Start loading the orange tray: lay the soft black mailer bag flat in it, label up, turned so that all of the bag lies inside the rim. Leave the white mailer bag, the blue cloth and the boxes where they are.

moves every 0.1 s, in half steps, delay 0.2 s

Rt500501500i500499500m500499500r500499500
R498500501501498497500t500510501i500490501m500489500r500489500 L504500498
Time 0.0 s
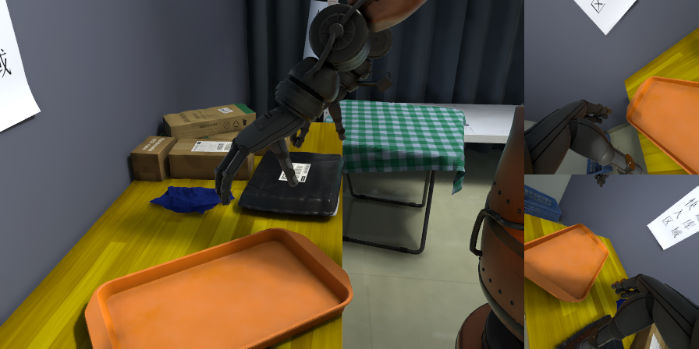C527 R528590459500600500404500471081t513490603i518589604m503590605r489590602e576472479 L499574381500600500596500529081t513510603i518411604m503411605r489410602e586484386

R496502502502496495500t500511503i500494502m500496501r500494500 L506500495500504500500
R495508503504490489500t500507501i500494501m500496500r500496500 L510498489500508500500
R488512503506484484500i500498500r500497500 L515498481500510500500
R486516507508480480500t501517501i500490501m500494500 L522500472500512500500
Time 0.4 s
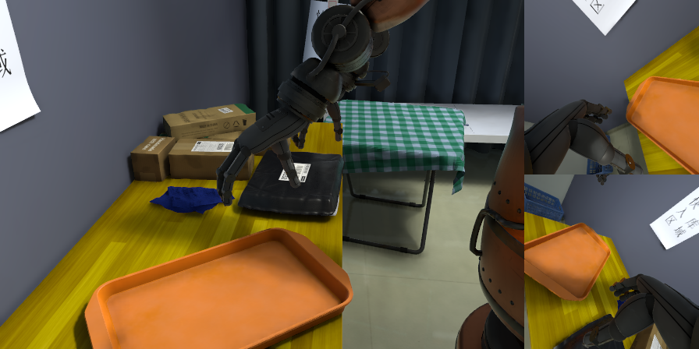C527 R527591460506600502406506465070t513499606i518581606m503583606r489583602e576473479 L501574379500600500597500525081t513510603i518411604m503411605r489410602e586482385

R485518510509476478500t500500499i500499499m500496500 L529500464500516500500
R484520508511476477500t500510500i500495500m500496500 L535500458500522500500
R485520510514476478500t501522497i500488500m500493500 L540498454500524500500
R484518508514476478500t500504500i500498500m500497500 L541498451502524499500
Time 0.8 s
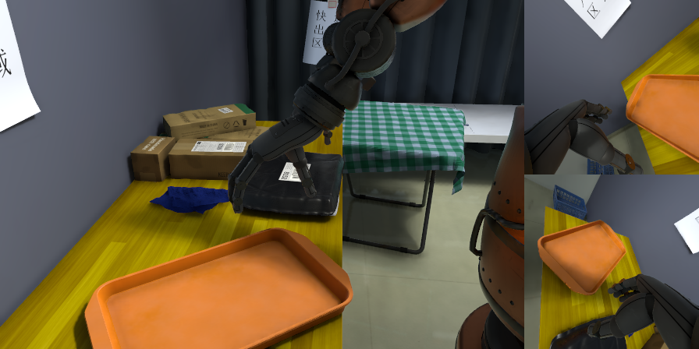C527 R524595462521597513416525451056t513508606i518575606m503578606r490580602e574479482 L508574371499600500599501512081t513510603i518411604m503411605r489410602e587475375

R484518508516476479500t500488499i500506499m500501500 L542500453502526499500
R486520507516476479500 L544500452500526500500
R485520505517476481500 L541498451500526500500
R486520507519476480500 L541498451500524500500
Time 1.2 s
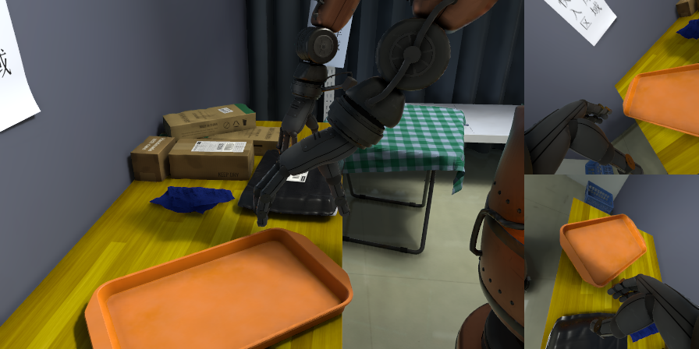C527 R522599464532591527430542442059t513505605i518577606m503577606r490580602e567486482 L516574362499600500600501495081t513510603i518411604m503411605r489410602e588468357

R486520507520476481500 L541500451502524499500
R486522507519476484500t500499500 L543500450501526497500
R486522507521476483500 L543500450499526498500
R488524508522476485500 L541500456500524500500
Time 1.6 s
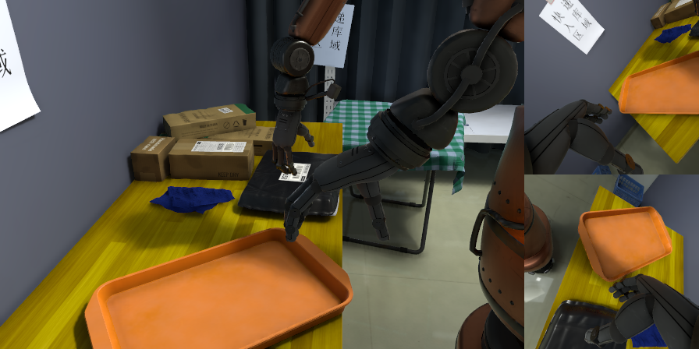C527 R518604466538579548451561438065t513500605i518578605m503578606r490580602e559494476 L526574349500600500596500473081t513510603i518411604m503411605r489410602e592466336

R487524506523476487500 L536500460502520499500
R487526506523476487500 L530498466502518499500
R488530508524476486500 L524498471500514500500
R488532508523476489500 L516500479500510500500
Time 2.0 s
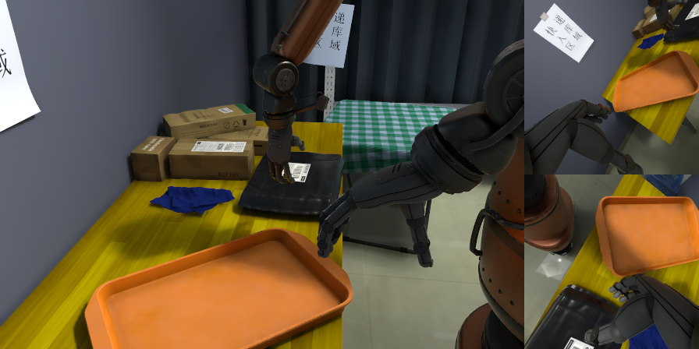C527 R515609468536567565468574441066t513500605i518578605m503578606r490580602e552501468 L532574342500600500592500460081t513510603i518411604m503411605r489410602e600468316

R488536508524476490500 L512500488502506499500
R493544508525476492500 L505500493502504499500
R495554507523476493500
R496562506520480495500 L501500502500500500500
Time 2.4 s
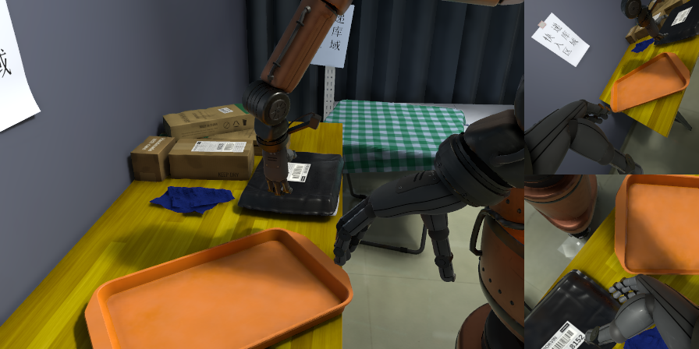C527 R513618471526548584486588454066t513500605i518578605m503578606r490580602e546512458 L535574338500600501589500454081t513510603i518411604m503411605r489410602e604471307

R500568504516486497500 L501500502
R501558502510490497500e497560479
R503540501506494499500e499544489
R503520501504496500500e500524496
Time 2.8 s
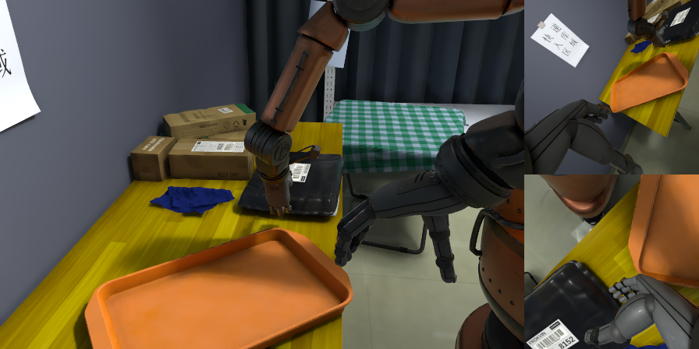C527 R512631472519539590493592462065t513500605i518578605m503578606r490580602e544526451 L535574338500600500589500455081t513510603i518411604m503411605r489410602e604471307

Re499510498
R500500500
R500500500
hold
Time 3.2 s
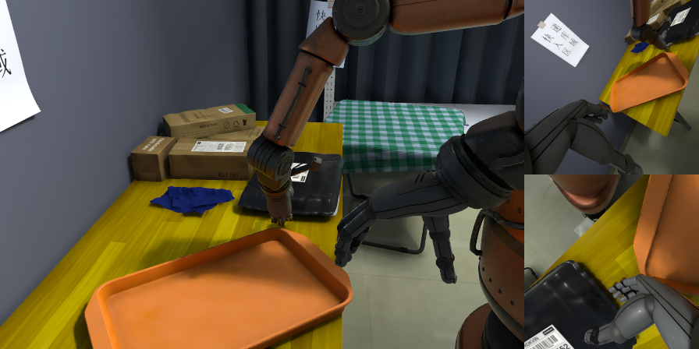C527 R512633472518537591493593464065t513500605i518578605m503578606r490580602e544529450 L535574338500600500589500455081t513510603i518411604m503411605r489410602e604471307

R499502503
R495504504500502500500
R494506505500504500500
R495508503
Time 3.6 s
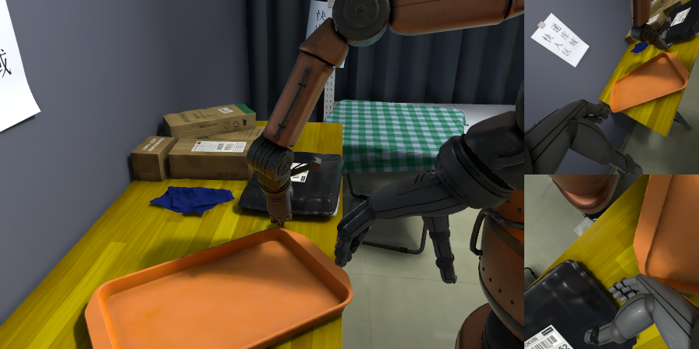C527 R512633473519537591493593464065t513500605i518578605m503578606r490580602e544530450 L535574338500600501589500455081t513510603i518411604m503411605r489410602e604471307

R493508503500502500500
R494506505500504500500
R497508504
R500510500
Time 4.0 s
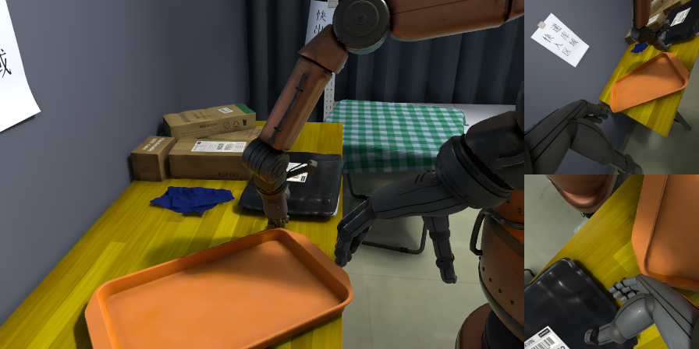C527 R510635474521537590492593464065t513500605i518578605m503578606r490580602e544534450 L535574338500600501589500455081t513510603i518411604m503411605r489410602e604471307

R500510500
R500510500
R500500500
R501496502m500504499
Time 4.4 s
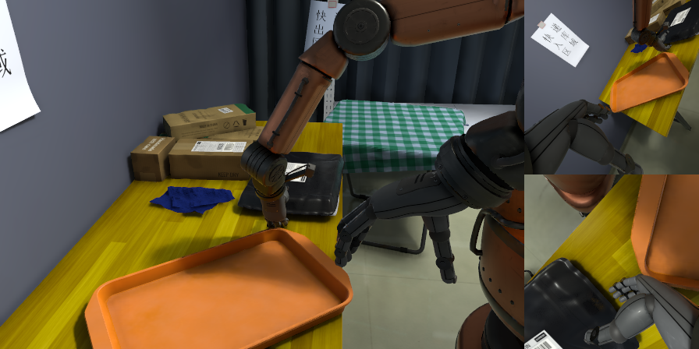C527 R510637473521537590492593464064t513500605i518578605m504576606r490580602e545536450 L535574338500600501589500455081t513510603i518411604m503411605r489410602e604471307

hold
hold
Rm500502500
hold
Rt500501500i500499500m500500501r500499500
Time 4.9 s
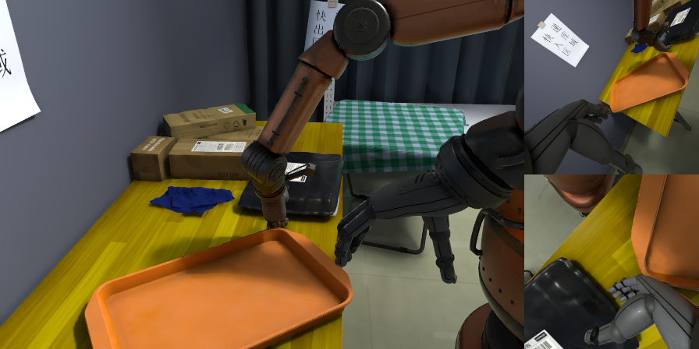C527 R510637474521537590492593464065t513500605i518578605m504578605r490580602e545535450 L535574338500600501589500455081t513510603i518411604m503411605r489410602e604471307

R504502509t500505500i500495500m500495500r500495500
R508502521500498500500
R509502533496498502500t500505500i500495500m500495500r500495500
R508502539492500502500t500504500i500495500m500495500r500495500
R507500537484500503500t500504500i500495500m500495500r500495500
R507500528474500506500t500504500i500495500m500495500r500495500
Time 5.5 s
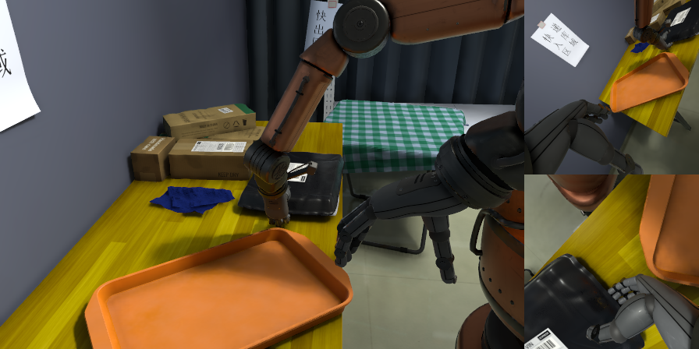C527 R512637479520539590491592462055t513505605i518573605m504573605r490574602e546534455 L535574338500600501589500455081t513510603i518411604m503411605r489410602e604471307

R505496520468500507500t500504500i500495500m500495500r500495500
R503498512468500507500t500504500i500495500m500495500r500495500
R502498508470500508500t500504500i500495500m500495500r500495500
R501498506474500506500t500504500i500495500m500495500r500495500
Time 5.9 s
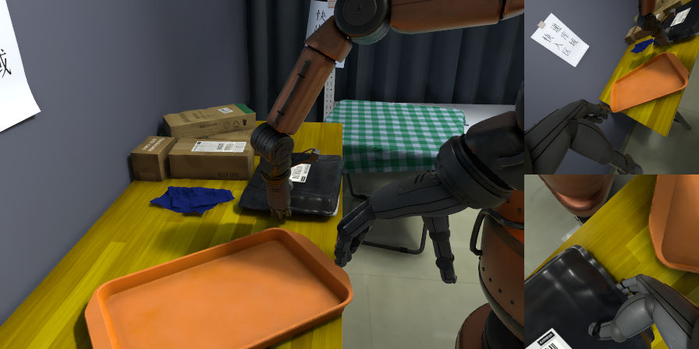C527 R513638484518557580488582444045t513510605i518567605m504566605r490568602e549529467 L535574338500600501589500455081t513510603i518411604m503411605r489410602e604471307

R501498506482500504500t500504500i500495500m500495500r500495500
R502498504t500504500i500495500m500495500r500495500
R501496502t500505500i500495500m500495500r500495500
R500496500i500495500m500495500r500495500
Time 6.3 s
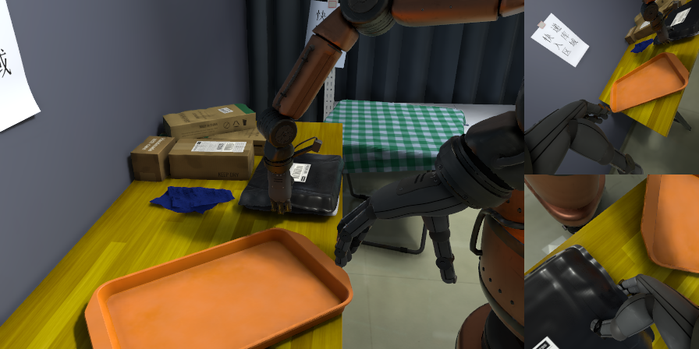C527 R513638485515570570485572432033t513514605i518561605m504559605r490561602e553527474 L535574338500600501589500455081t513510603i518411604m503411605r489410602e604471307

R501496502t500505500i500495500m500495500r500494500
Rt500506500i500495500m500495500r500494500
R501498502t500506500i500495500m500495500r500494500
R501498502t500507500i500494500m500494500r500494499
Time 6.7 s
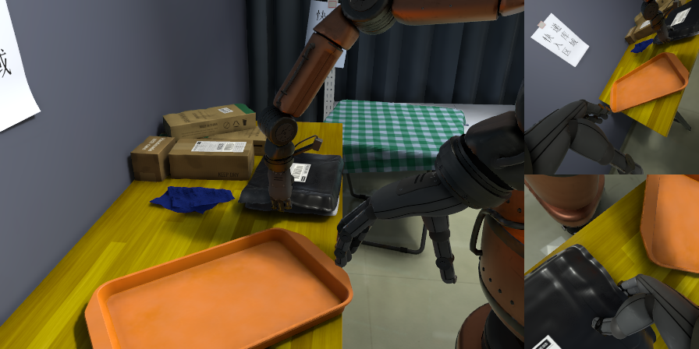C527 R513637485515570570485572432027t513517605i518557605m504555606r490557603e553527475 L535574338500600501589500455081t513510603i518411604m503411605r489410602e604471307

R501496502t500506499i500494499m500494499r500493499
R501496502t500503499i500493499m500494499r500493499
R501496502i500493499m500494499
Rm500494500r500494500
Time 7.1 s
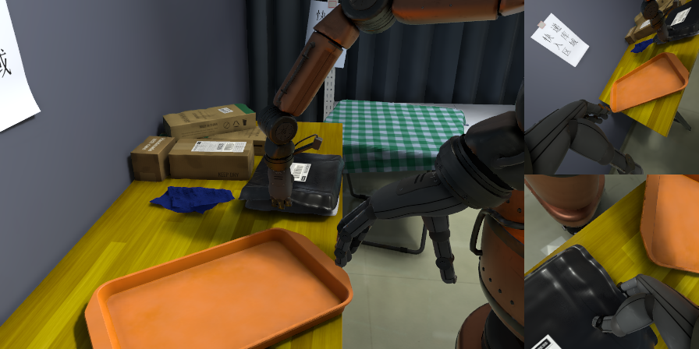C527 R513637485515570570485572432021t513518605i518553606m504550606r489551602e553526475 L535574338500600501589500455081t513510603i518411604m503411605r489410602e604471307

R501498502i500494500m500494500r500494500
R502496504i500494499m500494499r500494499
R502492504i500493499m500493499r500493499
R501484502i500493499m500494499r501493499
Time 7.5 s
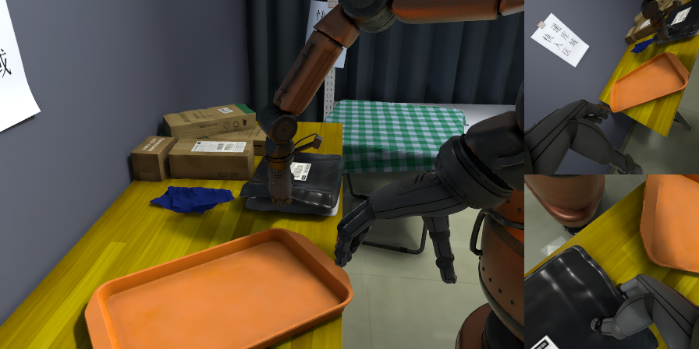C527 R513636486515570570485572432020t513514605i518548606m503545606r489546603e553526475 L535574338500600501589500455081t513510603i518411604m503411605r489410602e604471307

R502468504497500499500i500494499m500495499
R502450508t500510499i500497499m500498499
R504432513496502502500t501523495i499491496m501495497
R504416518495502503500t502534490i498485493m501492495
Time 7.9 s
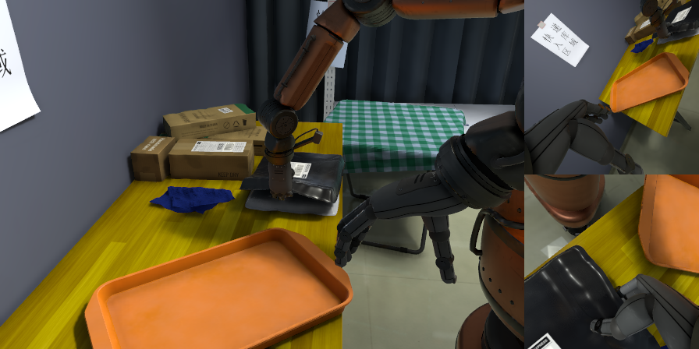C527 R513630487515570569485571431016t513513605i518544606m503540606r489541603e554520477 L535574338500600501589500455081t513510603i518411604m503411605r489410602e604471307

R506410526492500502500t503538486i498482491m501490494
R509412538489500501500e546442544
R510416548487500502500i498484492m501490495
R513420554486500502500t504526488m501489494
